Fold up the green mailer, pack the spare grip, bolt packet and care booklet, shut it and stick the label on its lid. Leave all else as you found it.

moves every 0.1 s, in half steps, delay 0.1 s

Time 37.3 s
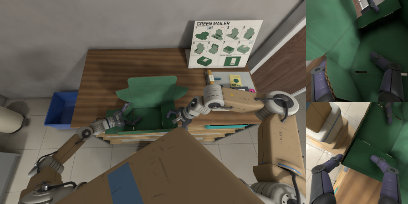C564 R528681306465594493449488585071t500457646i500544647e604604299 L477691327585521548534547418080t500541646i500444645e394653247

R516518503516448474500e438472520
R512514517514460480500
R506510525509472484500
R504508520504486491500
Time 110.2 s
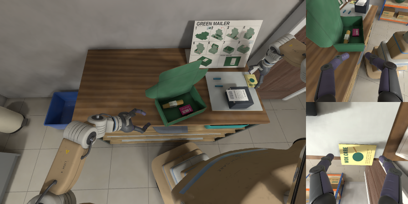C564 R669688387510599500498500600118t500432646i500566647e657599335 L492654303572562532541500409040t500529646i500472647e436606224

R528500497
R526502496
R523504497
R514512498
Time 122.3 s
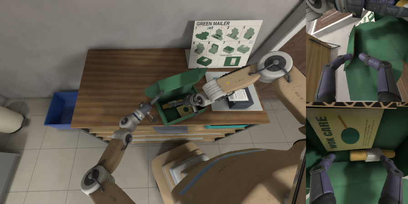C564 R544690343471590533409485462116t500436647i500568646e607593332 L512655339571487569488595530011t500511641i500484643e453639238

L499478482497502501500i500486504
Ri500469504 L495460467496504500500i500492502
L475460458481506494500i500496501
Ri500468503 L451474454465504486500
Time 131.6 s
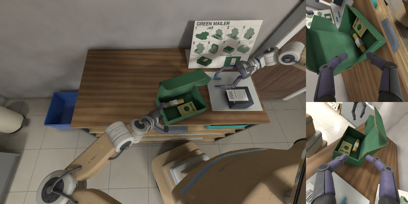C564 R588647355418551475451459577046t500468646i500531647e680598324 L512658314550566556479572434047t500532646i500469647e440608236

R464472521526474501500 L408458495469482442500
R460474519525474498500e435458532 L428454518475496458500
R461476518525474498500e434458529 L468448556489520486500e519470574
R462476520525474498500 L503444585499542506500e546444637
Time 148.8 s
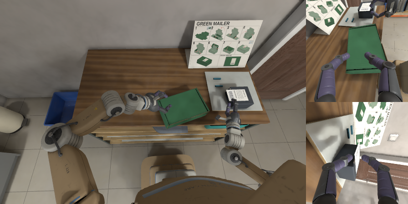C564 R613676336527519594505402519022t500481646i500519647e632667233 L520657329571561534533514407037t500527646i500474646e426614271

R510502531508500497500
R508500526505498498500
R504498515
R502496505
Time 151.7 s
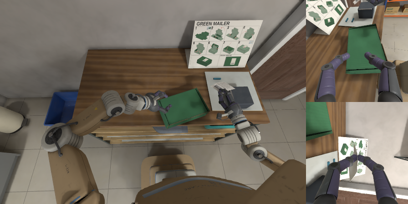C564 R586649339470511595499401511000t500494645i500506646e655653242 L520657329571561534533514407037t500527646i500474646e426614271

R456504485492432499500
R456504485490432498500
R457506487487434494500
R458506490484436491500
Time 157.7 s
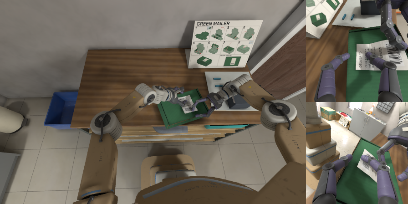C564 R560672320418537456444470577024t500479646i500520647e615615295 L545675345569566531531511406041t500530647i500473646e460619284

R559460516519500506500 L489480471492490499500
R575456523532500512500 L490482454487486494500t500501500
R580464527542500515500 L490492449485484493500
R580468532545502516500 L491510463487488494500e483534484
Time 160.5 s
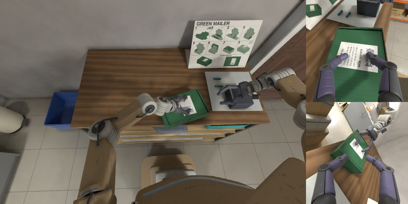C564 R592658334411539477455426550043t500470646i500530647e637605291 L549676332568566533543501410045t500531646i500469646e454629279

L483480484i500502501
L480482480t500498499i500501500
L486510483t500499500i500501500
L491532485
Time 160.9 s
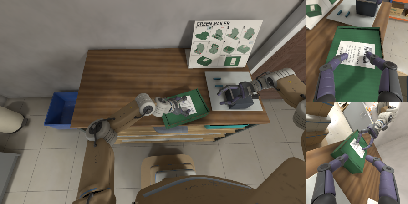C564 R592659335411539477455426550043t500470646i500530647e637605291 L546674329567567532542501409045t500531646i500469647e452628278

L495520491t500501500
L499506493
L504480495i500502501
L529470500
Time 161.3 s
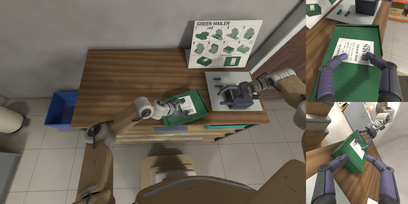C564 R592658334411539477455426550043t500470646i500530647e637605291 L546676328568566533542502409046t500531646i500468646e451631277

L565474507
L566504506
L539532500e544522496
L508538497
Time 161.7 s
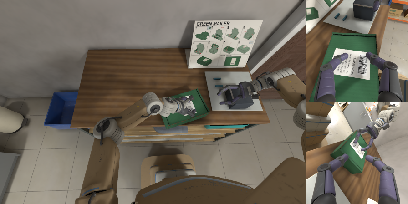C564 R592658334411539477455426550043t500470646i500530647e637605291 L556673329567567531542500409044t500531646i500470647e460628280

L495520498
L494504495i500499501
L494478495
L489462495i500499501
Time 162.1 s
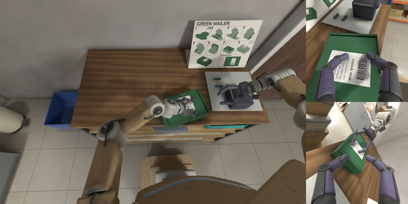C564 R592658334411539477455426550043t500470646i500530647e637605291 L557676329568566532542501409044t500531646i500470646e462631279

L479456493
L464458483
L450450480
L440444477
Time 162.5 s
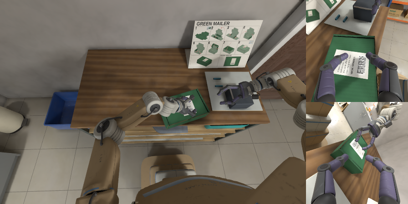C564 R592658334411539477455426550043t500470646i500530647e637605291 L553668328567567532543500410045t500531646i500469647e458628280

L436440477
L443446481
L459458484
L474474488e486496498
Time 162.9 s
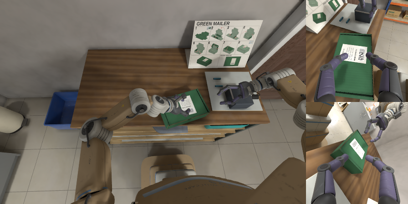C564 R592658334411539477455426550043t500470646i500530647e637605291 L541657324567567532543500410045t500531646i500469647e447624279

L487486494e498504499
hold
L499498497
hold
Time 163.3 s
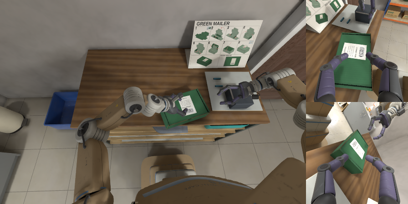C564 R592658334411539477455426550043t500470646i500530647e638605291 L538654323567567532543500410045t500531646i500469647e445624278

hold
hold
R494496493
L497498497
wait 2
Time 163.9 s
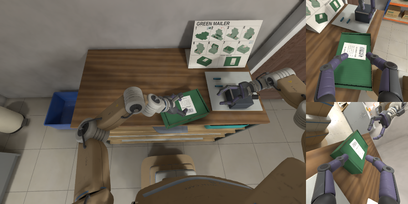C564 R591658334411539477455426550043t500470646i500530647e638605291 L538654323567567532542500409045t500531646i500469647e445624278

hold
R510490492500506500500t500491500i500509500 L488490492505506502500t500509500i500492499
R525482487500512500500 L477484487511512505500
R538476484500516500500i500508500 L466476482518518508500t500507500i500493500
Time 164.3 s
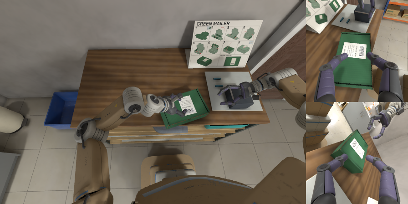C564 R593658334410539479456426551051t500466646i500533647e639605290 L536654322567567531540503408053t500535646i500466647e445624278

R542474486500516500500 L462474478522522510500
R543474487500516500500 L457472478524522511500
R542474486500516500500t500499500 L455472478522522510500
R542474484500516500500 L457470478522524510500
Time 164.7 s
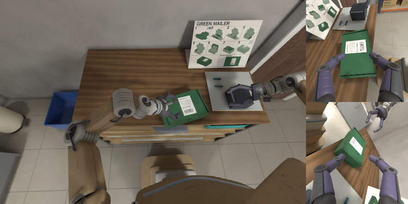C564 R602653332408539490463426556061t500461646i500539647e651602284 L529649318567567532526520405062t500539646i500461647e437621276

R541474483500516500500 L457472478522524510500
R533478486500514500500 L463476481520520509500
R520484489500510500500 L472482485516516507500
R510490493 L484488491
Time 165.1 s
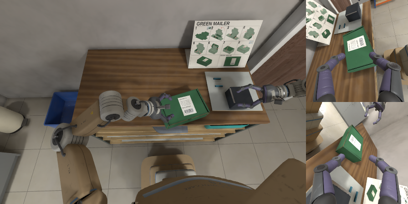C564 R610649330408539500469426560062t500460646i500539646e661602276 L521644314567567532509535407062t500540646i500461647e430617273

hold
L496498498
hold
hold
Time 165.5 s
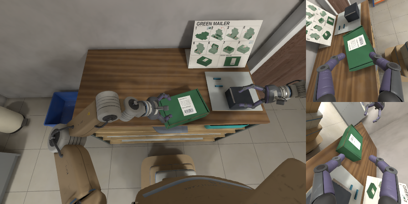C564 R611648330408539501470426560062t500460646i500539646e662602274 L520643314567567532507537407062t500540646i500461647e428616272

R495496496
hold
hold
hold
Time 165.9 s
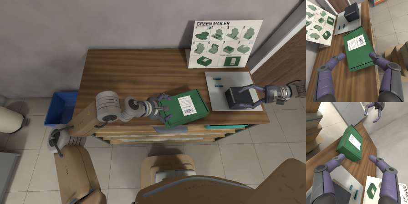C564 R611648330408539501470426560062t500460646i500539646e662602274 L520643314567567531507537407062t500540646i500461647e428616272

hold
hold
hold
hold
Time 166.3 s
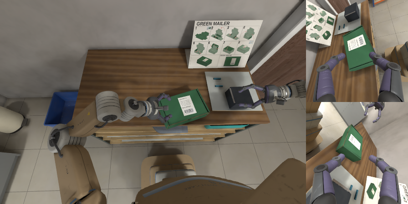C564 R611648330408539501470426560062t500460646i500539646e662602274 L520643314567567531507537407062t500540646i500461647e428616272

done
